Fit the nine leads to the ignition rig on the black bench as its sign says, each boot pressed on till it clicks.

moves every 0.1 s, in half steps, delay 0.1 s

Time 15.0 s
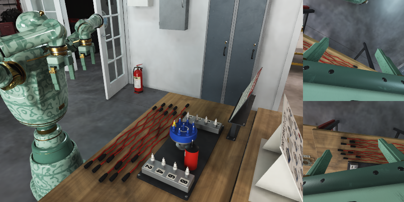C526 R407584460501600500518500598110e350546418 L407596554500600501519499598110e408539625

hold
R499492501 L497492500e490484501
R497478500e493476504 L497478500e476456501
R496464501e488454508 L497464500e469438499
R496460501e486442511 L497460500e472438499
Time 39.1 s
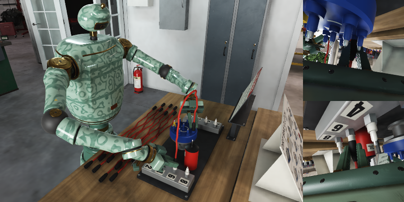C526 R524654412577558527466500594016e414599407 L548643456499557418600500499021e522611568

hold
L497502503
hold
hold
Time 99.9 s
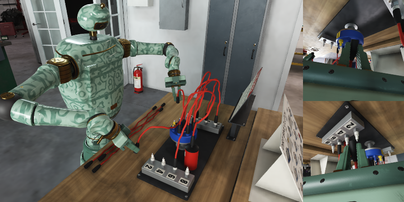C526 R490639416563574524458506590016e385582402 L537630496510575434599493507016e529587604

R603520504518512475500 L540504396469490505500
R593522514518512478500 L529512406472490505500
R573518519513508482500 L519514427476490504500
R550514518509506486500e538520505 L508514448483492502500
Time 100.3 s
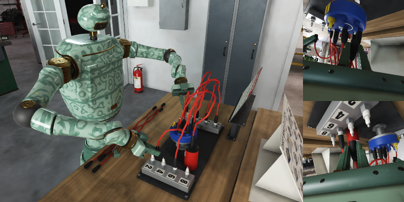C526 R509644417575560527465501594016e398590403 L544632477513561422599499515016e530595591

R524506513 L502508473490496501500
R507502507
hold
hold
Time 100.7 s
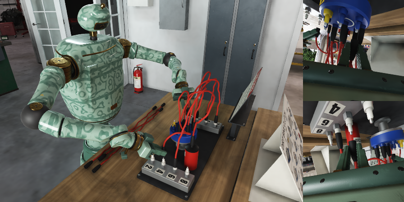C526 R512645419577558527467500594016e401590403 L544633473514557419599500517016e529597589

hold
hold
hold
R500498503 L501500501
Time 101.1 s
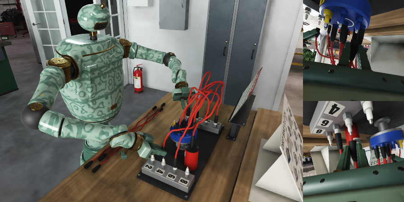C526 R512645419577558527466500594016e401590403 L544633473514557419599500517016e529597589

hold
hold
hold
hold
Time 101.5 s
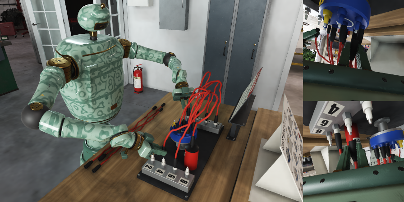C526 R512645419577558527466500594016e401590403 L545633473514558419599500517016e529597589

hold
hold
hold
R500504500 L499506501
R499512499 L499514501
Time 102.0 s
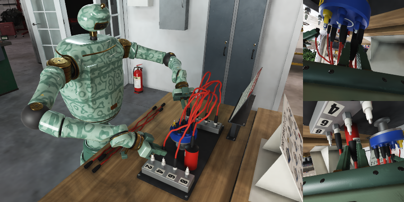C526 R513645419577558527466500594016e401591403 L545633473514558419599500517016e529598589

R497518500 L497520500
R497520500 L497522500
R500520500 L499524501
R500522500 L499524501
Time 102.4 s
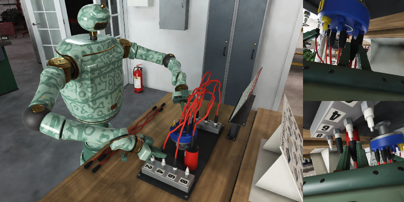C526 R512649419577558527466500594016e402593403 L544638473514558419599500517016e529600589

R499526501 L500524500503500500500
R499528501500500503500 L500526500
R499528501498500504500 L500530500506500500500
R500534503498500507500 L500536500
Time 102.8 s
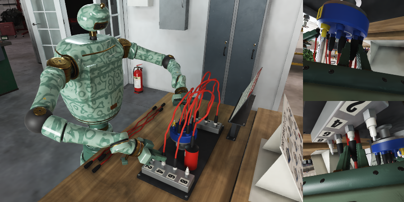C526 R512653419577558527467501594016e403596404 L544642473514558420599500517016e528602588

R499536501 L500538500507500502500
R499542501500498508500 L501544499508500503500
R500544503 L501546499
hold
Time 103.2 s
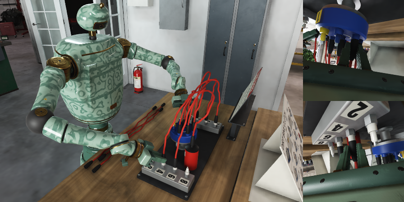C526 R512654419578557526467501594016e403597405 L544643473514557419599499517016e528603588

R500522503500498506500 L500524500506500503500
R499508501501498504500 L501508501503500503500
R499498501503498503500 L501500501501500501500
R499492501 L501492501
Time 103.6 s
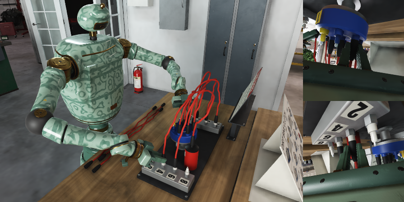C526 R512654419578557527467500594016e402597404 L544643473514557419599500517016e528603589

R499490501500500500500 L501492501500500500500
hold
hold
R499490501501500499510 L501492501499500499510
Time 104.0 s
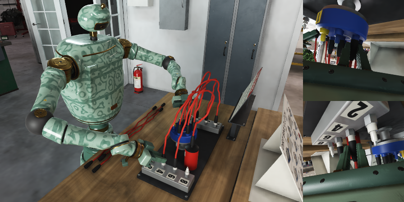C526 R512654419577558527466500594016e402597404 L544643473513558420599500516016e528603589

R499490501501500499508 L501492501499500499508
hold
R499504501
R497502500 L498498504
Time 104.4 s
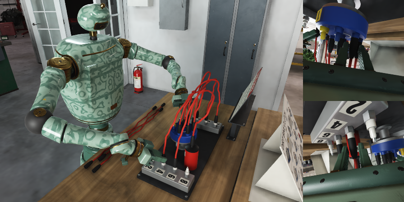C526 R512653419577557528466500594024e402597404 L544642473514557419599499516024e528603589

R479488495 L495486521
R458474488499500501500 L490472542
R438462484494498506500 L484464562507502499500
R431462488490494512500e447448490 L477466569514506498500
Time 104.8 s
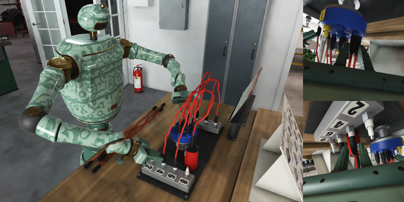C526 R505649417576559527466501594024e394593403 L543637481514559420599499516024e528600596

R436468497485490519500 L473478562526510495500
R443478504481486526500 L472490549534512495500
R447486509477486531500 L469494540538512494500
R449486507475486532500 L468496542540514493500
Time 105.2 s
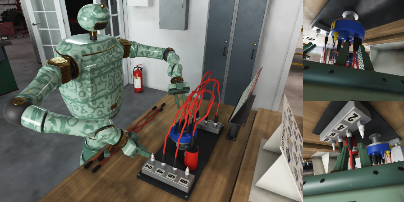C526 R493644417563574524458507590024e388583402 L537634492511573433599493508024e529590601

R449484507474486530500 L468494544540514493500
R449484507477486531500 L468494544540514493500e509448483
R449486507477486531500 L471498544538514494500
R446490507475486532540 L470502547538514494540
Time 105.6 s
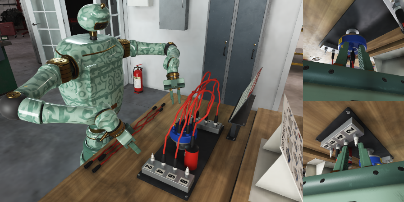C526 R482641418545588515448513584024e387579402 L531633501510588454599487496024e531581598

R445498508475486532540 L472510552541512494540
R446504510477486531534 L474516557540512493531
R445514508477486531500 L476524562540514493500
R445520508475486532500 L477530566540514493500
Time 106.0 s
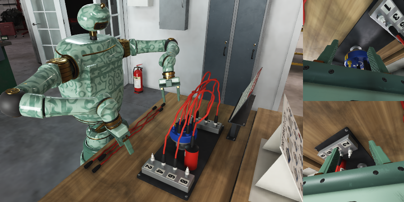C526 R471641420525597502437515577070e388576402 L526636512511597478597485483070e532575595

R443528510475486532500 L478538570540512493500
R442534508475486532500 L480544574538512494500
R442536508475486532500 L481548576538512494500
R442536508475488529500 L480550577540514493500
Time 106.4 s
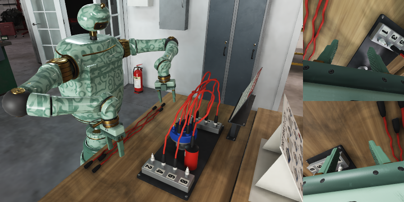C526 R459648421504599485427513568070e393577401 L521645527515599503595487470070e532573593

R442536508475488529500 L480550577540514493500
R442536508477486531500e542502501 L481548576538512494500
R443536507477486531500 L482546575538512494500
R445534508475488529500 L482544575537512492500
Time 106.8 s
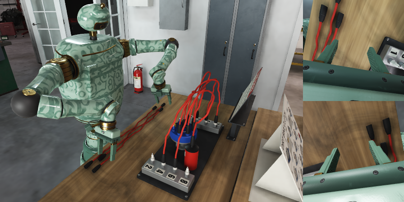C526 R447656423486594468419508558070e400578402 L517655543521594528591492458070e532575589

R447532509477488528500 L484542570536512494500
R452528507481490526500 L484538562533510494500
R463522505485492519500 L487528548526508495500
R476514504488494514500e524516505 L491518534518506496500
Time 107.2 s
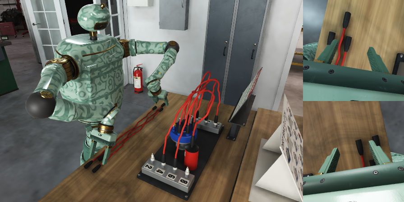C526 R438662424473584453414501552070e410580403 L514663556528584546587499450070e532578582

R486506502 L495510518
R494502503
hold
hold
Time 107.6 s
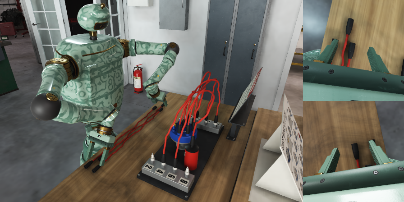C526 R436663424471582451414500551070e411582403 L514664558529582549586500449070e532579581

R500516500500500500460 L503516497500500500460
R499534499500500500460 L506534497500502500460
R499540499500500500460 L504542499500502500472
R500534500500500500487 L503534497
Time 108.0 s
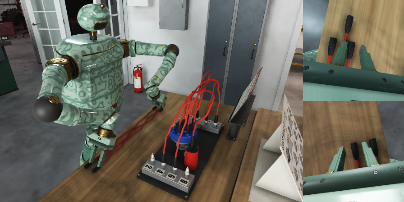C526 R436669424471582451414500551030e412586404 L515669557529582549586500449027e532584580

R500520500 L504520496
L509506495
R500500500 L509502495
R500502500 L504504496
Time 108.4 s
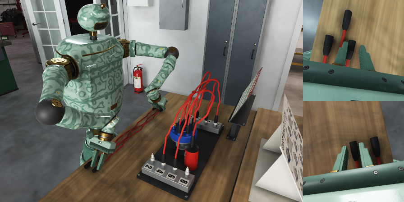C526 R436671424471582451414500551027e413587404 L516672556530582549586500448027e532586580

R500510500 L501510499
R499516501 L500514500
R499516501 L500514500
R499510501 L500508500
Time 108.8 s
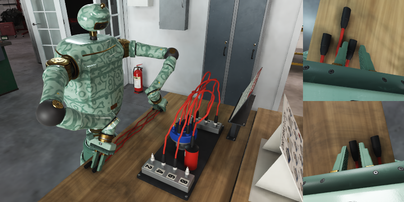C526 R436674424471582451414500551026e413589405 L516675556529582549586500448027e531588579

L500504500
hold
R500504500501500501474 L500504500500500500473
hold
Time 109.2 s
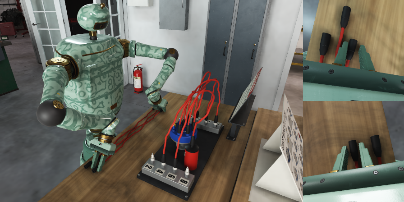C526 R436674424471582450414500551027e414589405 L516675556529582550586501448016e531588579

hold
hold
hold
hold
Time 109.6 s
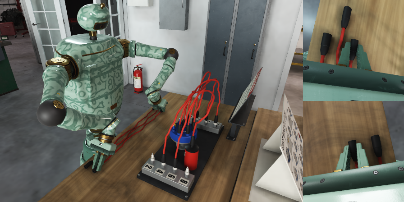C526 R436674424471582450414500551016e414589405 L516675556529582550586501448016e531588579

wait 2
R501482504503500500500 L500480494
R505456509504500499500 L497454489496500498500
R517434509507502493500 L495432477489494500500
R522430509512506486500 L497426467482490501500
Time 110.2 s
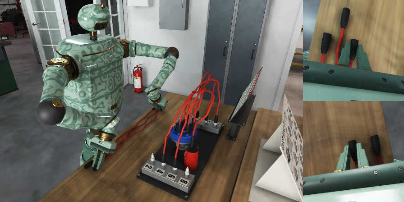C526 R437668425472583452414500551016e412584404 L516669554530583548586499448016e532582579

R530446502517510481500 L504438460473486501500e502464534
R531468495520510478500 L508458459469484502500
R533478491522510477500 L511470459466482502500
R533478491522510474500 L512470458465484500500
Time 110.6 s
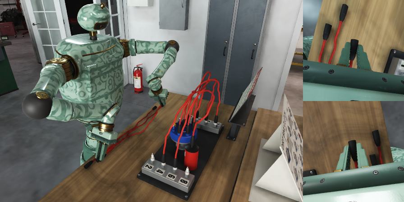C526 R443659425481592464417505556016e401580402 L517658546524591534591491459016e532576587

R534476490522512474500 L512470458465484500500
R533476491522510474500 L511470459465484500500
R534476492523510475500 L514470459465482500500
R534476492522510474500 L514468459465482500500
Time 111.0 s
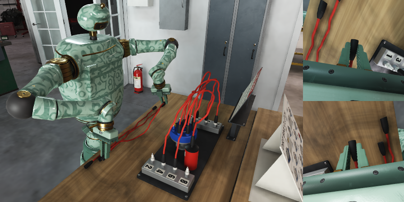C526 R450654423497598481423510563016e390579401 L520652538522597513595482474016e532575596

R534476490522512474500 L512468458465482500500
R534476490522510474500 L511468459465484500500
R534474490523510475500 L512468458465484500500
R533474491523510475500 L514466459465482500500
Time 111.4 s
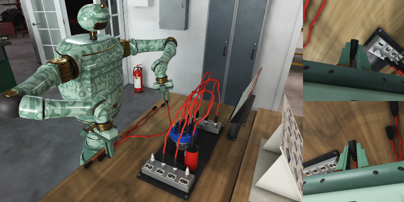C526 R458649421513599496430512570016e382578402 L523645529521597491597478491016e530575602

R534474490523510472500 L514466459465482500500
R534472490523510472500 L514464459465484500500
R537472490522512474500 L515464458465484500500
R541474488522512474500 L514466457465484500500
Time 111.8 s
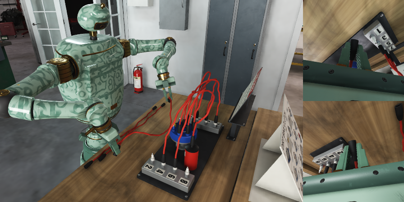C526 R465643419532594511438512577016e377578403 L526638520523593470597479509016e529577607

R556476483522510474500 L513470452465482500500
R571480476522510474500 L511470445465482500500
R590490473520510478500 L509476439467484501500
R604498470517508481500 L506484439470488501500
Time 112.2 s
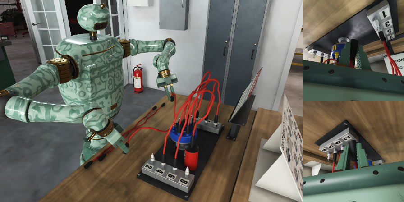C526 R478638415549584522446509584016e381580402 L528632510528583452595483526016e529580605

R611504469513506482500e586514492 L502490441476490501500
R610506468510506485500 L499494443480490499500
R608508469509506486500 L497496445483492500500
R608510469510506488500 L500498445483492500500
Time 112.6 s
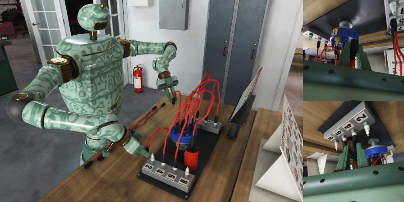C526 R500639408559576528450506587016e400584402 L529630497532574441593489536016e531584598

R610512473510506488500 L501498443482492501500
R608512477512506486500 L503500442480492499500
R601516493513508485500 L513506438477490499500
R589518509515508483500 L523512437477488499500e495536460
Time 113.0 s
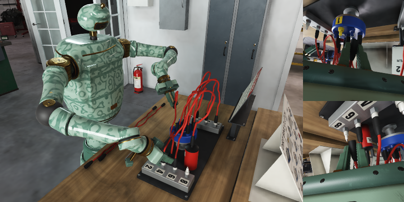C526 R523641402567567532454503589016e420592408 L530630485536566434590494543016e531591589

R569518520510506485500 L525514445480490499500
R545514521509506489500 L521510461486492500500
R521506513 L512504481492496500500
hold
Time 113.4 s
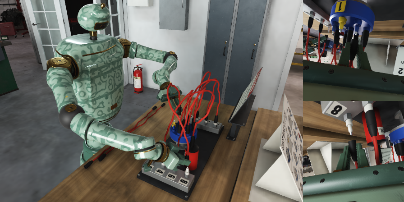C526 R535645405574558534458500591016e429598413 L535633475540558429587500549016e530596583

R500498503
hold
hold
hold
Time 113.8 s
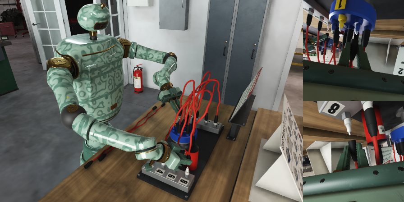C526 R536645406574558534459500591016e429598413 L535633475540557429587500549016e530596584

hold
hold
hold
hold
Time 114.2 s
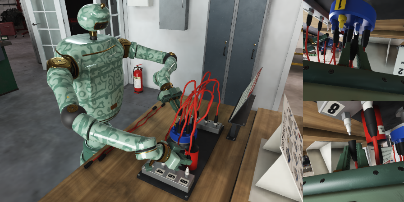C526 R536645406574558534458500591016e429598413 L535633475540558429587500549016e530596584

hold
hold
hold
hold
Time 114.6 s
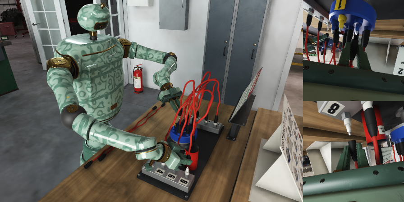C526 R536645406574558534458500591016e429598413 L535633475540558429587500549016e530596584

R499506499 L500506500
R499512496 L500512500
R499518499 L500518500
R500520500 L500518500
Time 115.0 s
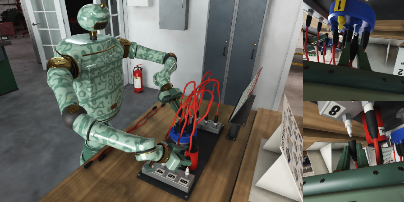C526 R536646405574558534458500591016e429599414 L535635475540558429587500549016e529598584

R499522501 L499520501
R497522500 L499522501
R499524501 L500526500
R500526500499500501500 L500526500501500501500
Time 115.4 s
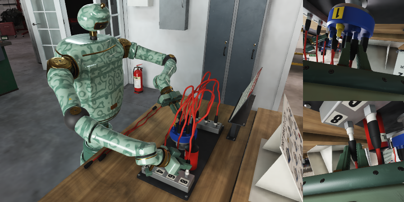C526 R536651405574558534458500591016e431602416 L535640475540558429587500549016e528601584

R499530501497500506500 L499530501504500504500
R501536501e514518515 L500536500
R500538500e514520515 L500538500507500504500
R501544501498498507500e515518516 L501544499
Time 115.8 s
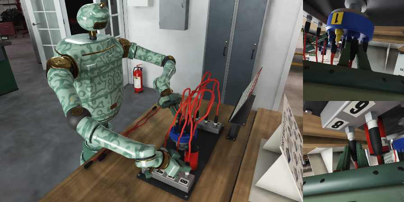C526 R536653405575557533459501591016e432604418 L535641475541556428587500549016e528602583

R501546501e514512515 L501546499510500507500
hold
R500524500498500507500 L500524500507500504500
R500508500500500503500 L501508501503500503500e503492500
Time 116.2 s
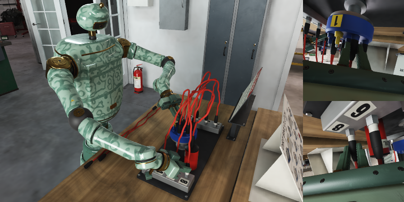C526 R536654405575557534459501591016e433605418 L535643475541557428587499549016e528603583

R500500500 L501500501
R500494500500500500500 L501494501501500501500
R500492500 L500492503
R500492500500500500500
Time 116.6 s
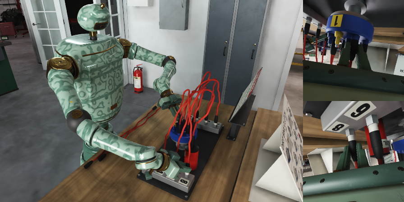C526 R536654405575557534458500591016e431605417 L535643475540557429587500549016e528602584

hold
hold
R500492500500500500510 L500492503499500499510
R500492500500500500508 L500492503499500499508
